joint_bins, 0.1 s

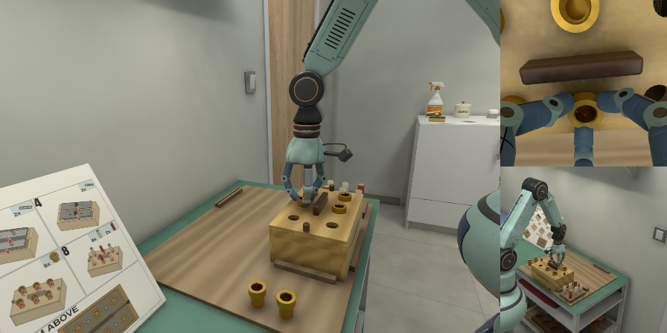R joints -25 28 118 -2 28 -45, 389 187 124, 1 3 -100, 32 95 3, 24, tips 0 -18 146, 18 11 146, -18 11 146. Torso joints 314. Base. Camera 42 701 399, 68 -66 -30, -71 -71 -5

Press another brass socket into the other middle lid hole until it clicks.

128 128 128 128 128 128 17 128 128 128 128 128 128 128 128 128 128 128 128 128
